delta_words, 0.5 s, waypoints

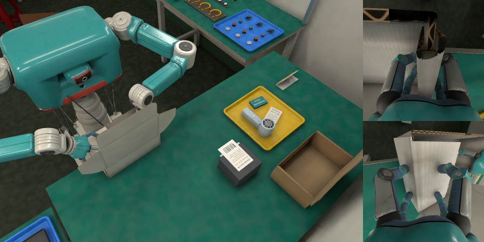R -315 853 483, 42 84 34, 91 -38 -18, 76, tips 0 -44 123, 44 0 123, 0 45 123, -45 0 123. L -145 927 628, 0 100 -1, 8 1 100, 21, tips 0 16 122, 13 0 121, 0 -18 120, -15 0 121. Base. Camera 941, 0 81 59, 100 0 0

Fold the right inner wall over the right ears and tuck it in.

R right 1 down 32 tipnear 15 ccw 1 tipleft 19 close 21t500509499i488500499m500488499r513500499 L left 1 down 12 away 1 tipaway 0 close 1t500499499i500500500m500500500r502500499 B500500501
